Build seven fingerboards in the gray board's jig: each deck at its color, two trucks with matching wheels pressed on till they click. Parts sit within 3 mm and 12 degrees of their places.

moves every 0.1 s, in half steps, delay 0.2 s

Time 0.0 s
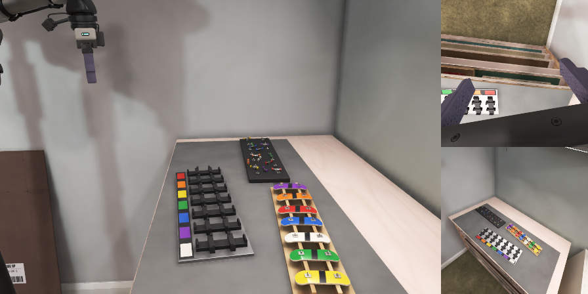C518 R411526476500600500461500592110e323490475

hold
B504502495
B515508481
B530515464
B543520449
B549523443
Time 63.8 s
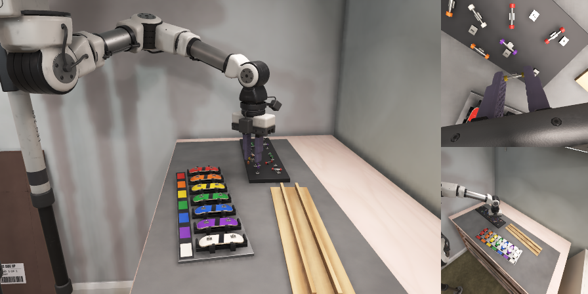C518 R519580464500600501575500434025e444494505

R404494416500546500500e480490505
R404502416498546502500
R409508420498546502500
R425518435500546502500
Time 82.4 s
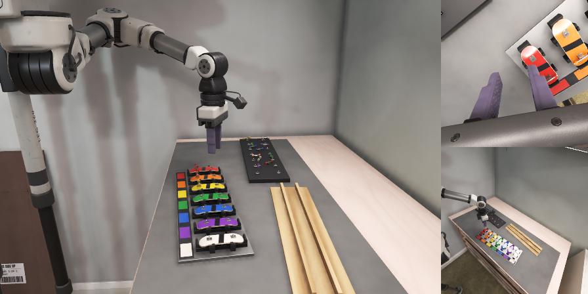C518 R496576472500600500461500408035e418490512

R601506564500574498500
R586516556500574498500
R568524545502572498500
R543528528502562498500
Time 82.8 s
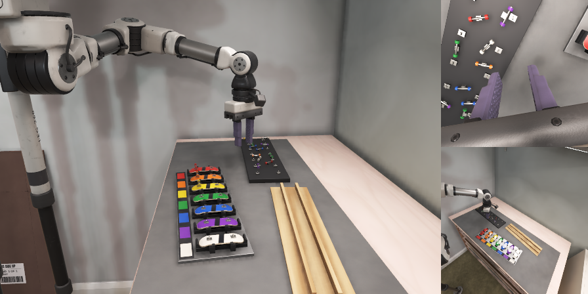C518 R517576485500600500420500440035e431497511

R523528515502546500500
R508518506502526500500
hold
hold
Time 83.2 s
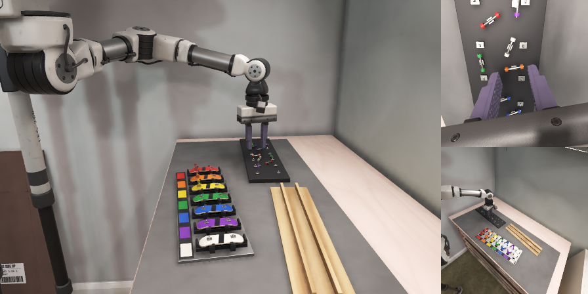C518 R525582491500600500403500476035e438503509

R500510500500502500500
R500520500500504500500
R500526500
R500524500
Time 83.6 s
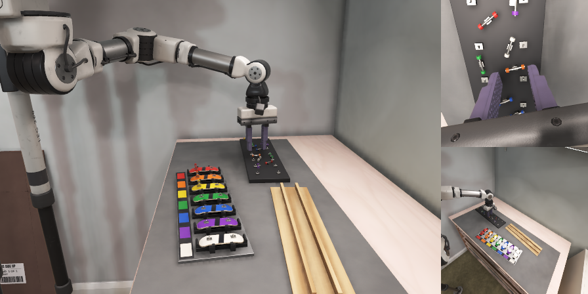C518 R525583491500600501402500479035e439504509

R500518500
R500512500500500500466
R500508500
hold
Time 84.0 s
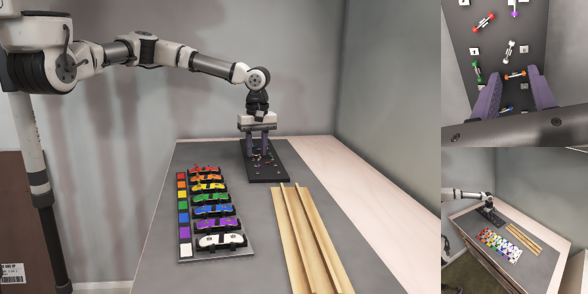C518 R525588491500600501402500480035e439507509

hold
hold
hold
R500498500
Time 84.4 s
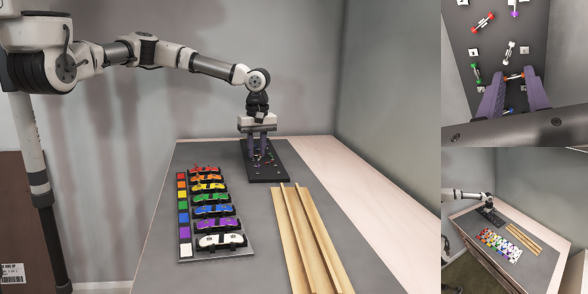C518 R525589491500600501402500480025e440507509

R500492500
R500482498500498500500
R496466496500486500500
R492454490500470500500
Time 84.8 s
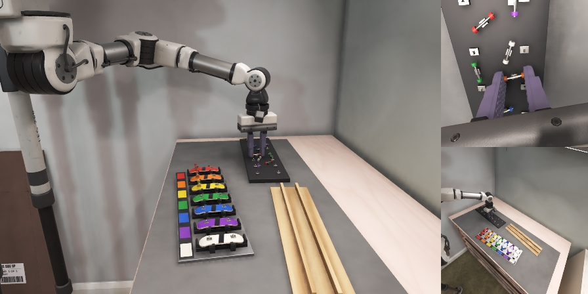C518 R525588491500600501402500480025e439507509

R477450471500450500500
R460458450500438500500
R449472436500434500500
R445486428498432500500
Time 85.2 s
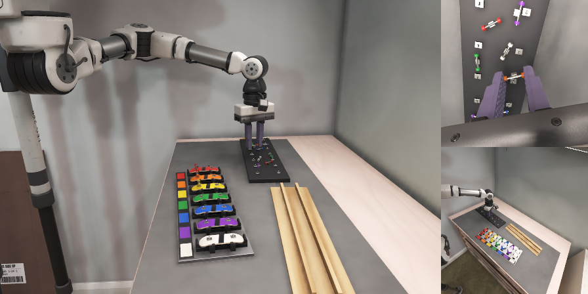C518 R521578487500600501411501454025e437501509

R443496426498432500500
R443500426498430502500
R443500426498430502500e490482498
R443502424500432500500e494484498
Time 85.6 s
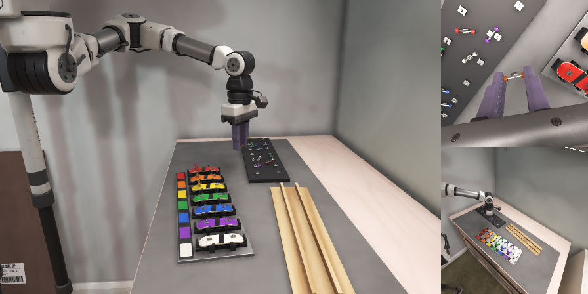C518 R510576472501600501443501418025e432494510

R443506426500432500500
R447510432500434500500
R458520448498444500500
R472528463498456500500
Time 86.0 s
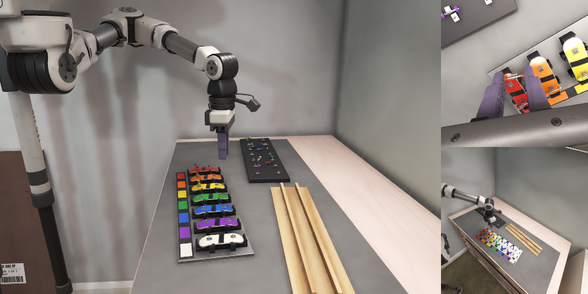C518 R498576456501600501489501401025e431490509

R487528481500476502500
R496522494500492500500
R500512500
hold
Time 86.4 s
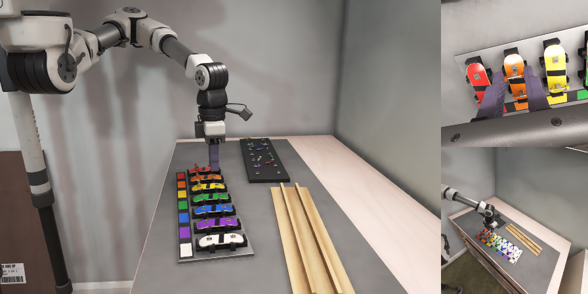C518 R493582449500600500515500401025e433491508

hold
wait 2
R500504500
R500510500
R500512500
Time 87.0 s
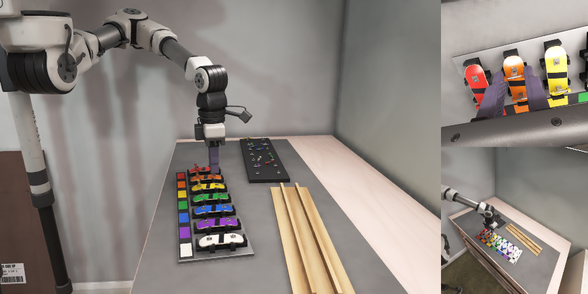C518 R493583449501600500515500401025e433491509

R500510500
hold
hold
hold
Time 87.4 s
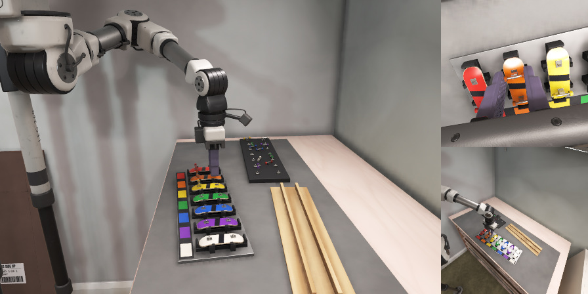C518 R493585449501600500515500401025e434492509

R500504500
R500510500
R500514500
R500516500
R500518500
